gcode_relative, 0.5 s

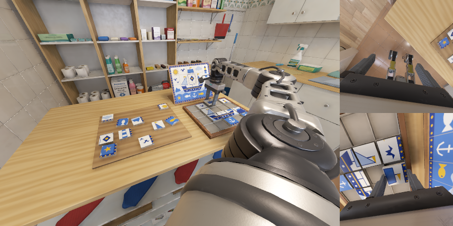R 278 -704 48, 1 0 -100, 87 -49 0, 54. L 377 145 246, 0 0 -100, 0 -100 0, 110. Base. Head -52 36. Camera 94 -69 391, 50 -64 -58, -78 -62 0

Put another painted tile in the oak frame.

T1 G91 G1 X-0.4 Y-1.7 Z-8.3 A0.0 B0.0 C0.0 S44.9
